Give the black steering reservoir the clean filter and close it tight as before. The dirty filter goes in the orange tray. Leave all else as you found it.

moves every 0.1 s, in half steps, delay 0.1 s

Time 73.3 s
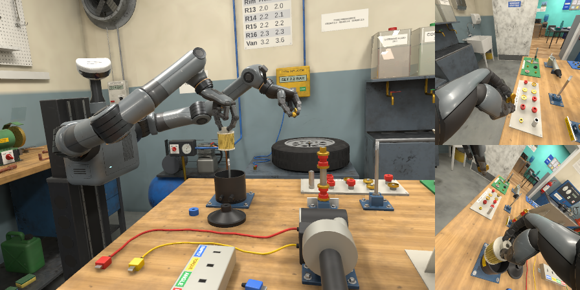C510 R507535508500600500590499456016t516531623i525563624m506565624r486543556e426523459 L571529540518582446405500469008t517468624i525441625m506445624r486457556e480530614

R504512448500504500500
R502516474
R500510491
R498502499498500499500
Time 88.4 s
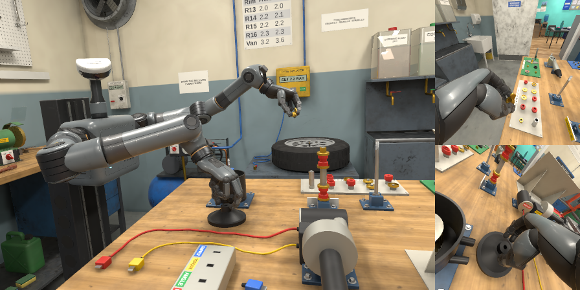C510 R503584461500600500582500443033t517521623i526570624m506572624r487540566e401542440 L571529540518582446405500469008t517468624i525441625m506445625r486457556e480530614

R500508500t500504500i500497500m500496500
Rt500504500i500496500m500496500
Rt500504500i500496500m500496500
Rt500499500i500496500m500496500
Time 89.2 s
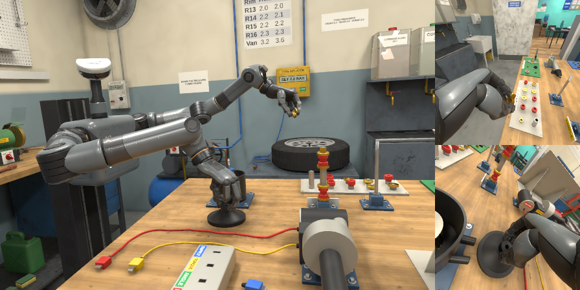C510 R504584461500600500582500443022t517527623i525565625m506566624r487540565e401543440 L571529540518582446405500469008t517468624i525441625m506445625r486457556e480530614

Rt503530489i499486495m500487494
Rt503529489i499484495m500485494r500500497
Rr500500497
Ri499484495
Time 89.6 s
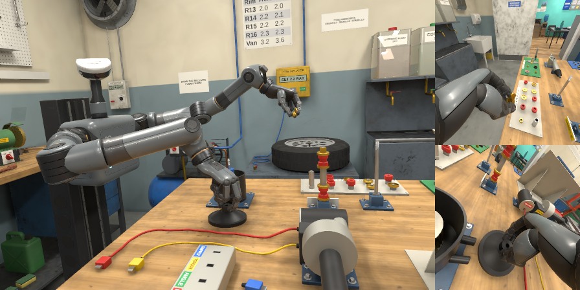C510 R504584461500600500582500443020t516528623i525565625m506566624r487540561e401543440 L571529540518582446405500469008t518468624i525441625m506445625r486457556e480530614

R499498502r500500497
R499490502
R500480500
R500468500r500501498
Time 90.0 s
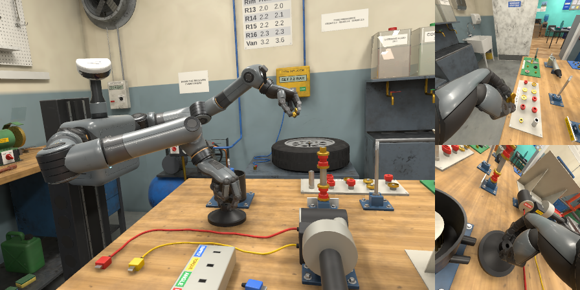C510 R503582461500600500582500443020t516528623i525565625m506566624r487540559e401542440 L571529540518582446405500469008t518468624i525441625m506445625r486457556e480530614

R500454500
R500432500 Lt501488497i499510497
R500416500t504529489r500501499
R500404500
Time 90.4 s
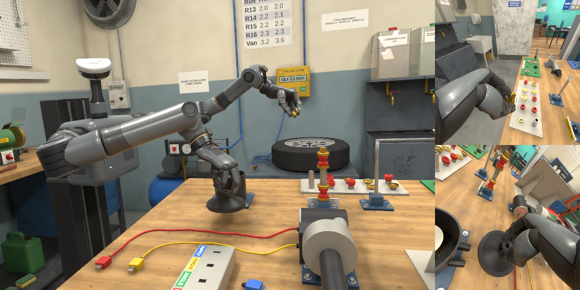C510 R504566461500600500582499443020t516528623i525565625m506566624r487542557e402537440 L571529540518582446405500469008t517468624i525441625m506445625r486457556e480530614

R500398504
R501402516
R504410536
R508434564500494500500
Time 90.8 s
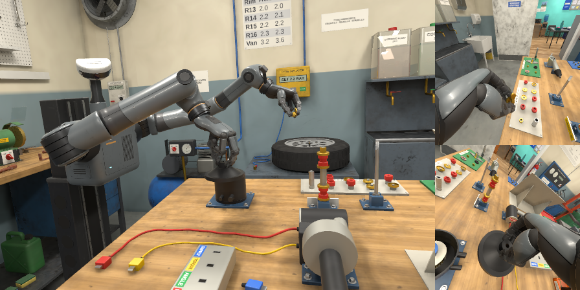C510 R504546467501600500582499443020t516528623i525565625m506566624r487542557e407529443 L571529539518582446405500469008t517468624i525441625m506445625r486457556e480530614

R511462589500488500500
R513484598499488502500
R512496600499490502500e547502531
R511500593500490500500
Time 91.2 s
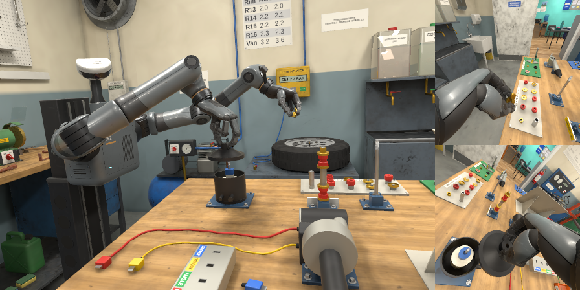C510 R507543488500600499587500450020t516528623i525565625m506566624r487542557e417527450 L571529540518582446405500469008t517468624i525441625m506445625r486457556e480530614

R509504579501490498500
R505512552
R502516526
R500512509
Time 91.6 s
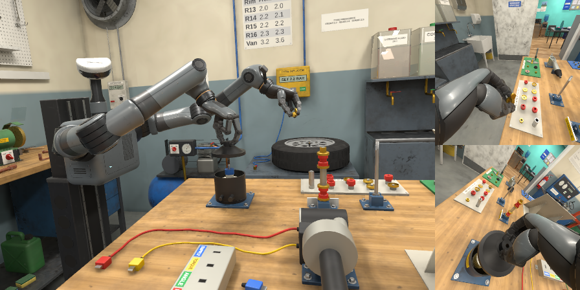C510 R508545498500600499588499453020t516528623i525565625m506566624r487542557e422528454 L571529540518582446405500469008t517468624i525441625m506445625r486457556e480530614

hold
hold
hold
R499508502
R499522502
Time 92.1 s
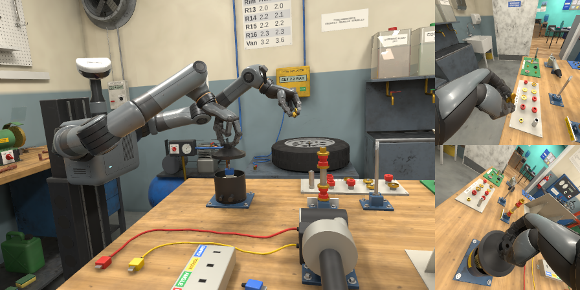C510 R508546498500600500588499453020t516528623i525565625m506566624r487542557e422528454 L571529540518582446405500469008t517468624i525441625m506445625r486457556e480530614

R497532501
R498534499
R500530500
R499524502
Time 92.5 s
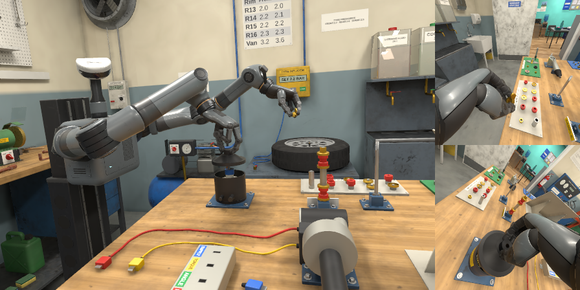C510 R508554498500600500588499453020t516528623i525565625m506566624r487542557e421531452 L571529540518582446405500469008t517468624i525441625m506445625r486457556e480530614

R499520502
R500522500
R500524500
R499524502
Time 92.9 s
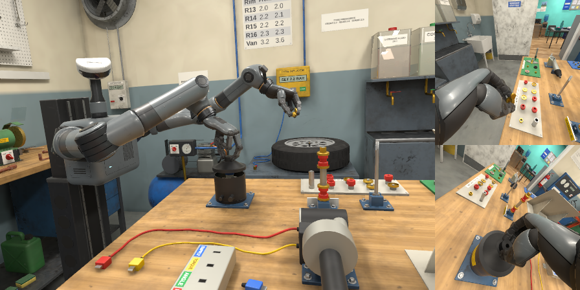C510 R508559498500600500588499453020t516528623i525565625m506566624r487542557e421534452 L571529540518582446405500469008t517468624i525441625m506445625r486457556e480530614

R499520502
R500516500t504522493i499488496m500488496
Rt501508498i500496499m500496499
Rt500499500i500501500m500501500
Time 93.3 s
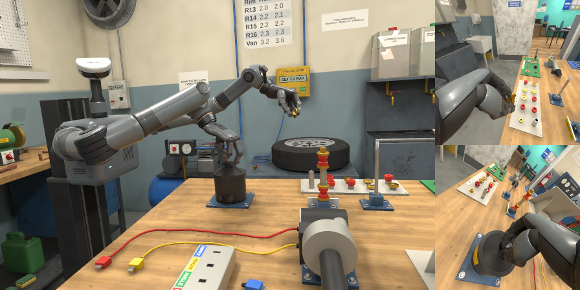C510 R508562498500600500588499453020t516528623i525565625m506566624r487542557e420535451 L571529540518582446405500469008t517468624i525441625m506445625r486457556e480530614

Rt500499500i500501500
Rt500499500i500502500m500502500
Rt500499500i500502500m500502500
Rt500495500i501506500m500506500r500499501
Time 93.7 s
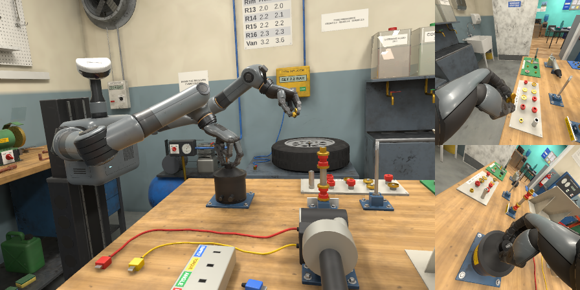C510 R508562498500600500588499453026t516525623i525567625m506568625r487542557e420535451 L571529540518582446405500469008t517468624i525441625m506445625r486457556e480530614

Rt501491500i501508500m500508500r500499505
Rt501494500m500505500r500499505
Rr500499506
Rr500499505
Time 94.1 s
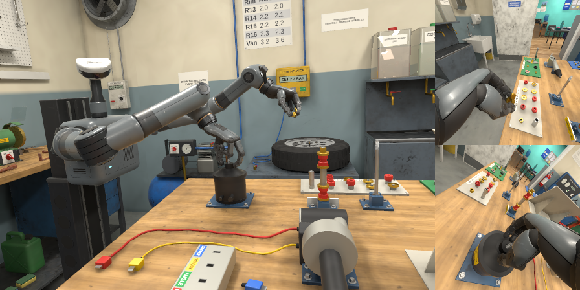C510 R508562498500600500589499453040t517518623i526575625m506575625r487541562e421535451 L571529540518582446405500469008t517468624i525441625m506445625r486457556e480530614

hold
Rr500500502
Rr500500501
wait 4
R500486500 L488502492504504500500
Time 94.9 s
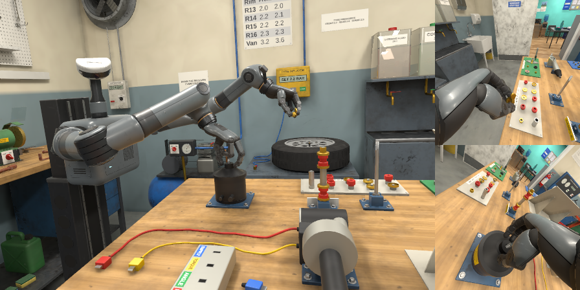C510 R508562498500600500588499453040t517518623i526575625m506575625r487540566e421535451 L571529540518582446405500469008t517468624i525441625m506445625r486457556e480530614

R500472500 L473504482507510499500
R497458501 L458508472512514499500
R496448495 L447512464515518501500
R491444473497502496500 L434514453520522501500
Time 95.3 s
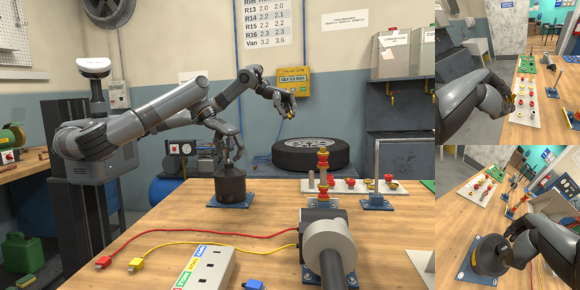C510 R508554498500600500589499453040t517518623i526575625m506575625r487540566e421531452 L563531534513586451402503479008t517468624i525441625m506445625r486457556e481531614

R483452446495504493500 L428516448521526499500
R472468423492508485500 L424516446521526497500
R467482407489512478500e425504453 L423518445523526498500e501504480
R465490401489512478500 L423516445522528500500e501504471
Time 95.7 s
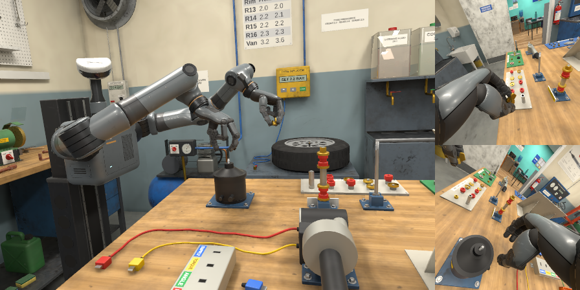C510 R502546479513599492584485448040t517518623i526575625m506575625r487540566e409529445 L544536521505594467400506502008t517468624i525441625m506445625r486457556e481531612

R466492400489512478500 L424518446522526500500
R466492400489512478500 L427518449522526500500
R463492400488512480500 L431516454522526500500
R464490399488512480500 L439516458522526500500
